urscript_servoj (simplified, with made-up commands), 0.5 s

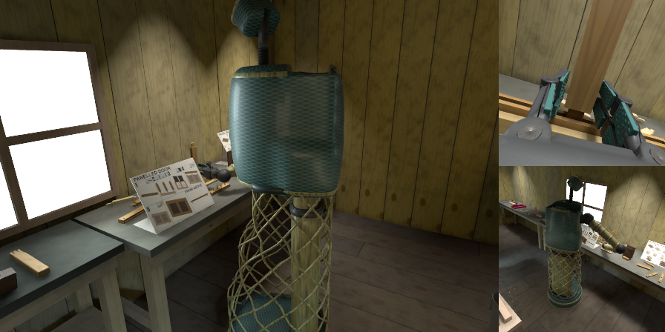R joints 159 120 -20 113 -67 59 119, 599 -544 135, 93 -36 8, -36 -93 3, 50. Torso joints 822. Base. Camera -147 1304 738, 19 -94 -29, -98 -19 -4
servoj([2.7680, 2.0861, -0.3410, 1.9673, -1.1713, 1.0256, 2.0763])
rq_move(142)
set_torso([0.822])
set_base([0.000, 0.000, 0.0000])

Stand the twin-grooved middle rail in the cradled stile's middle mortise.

servoj([2.7432, 2.0376, -0.3059, 2.0354, -1.0334, 1.0277, 2.0167])
set_base([0.000, 0.000, 0.0010])
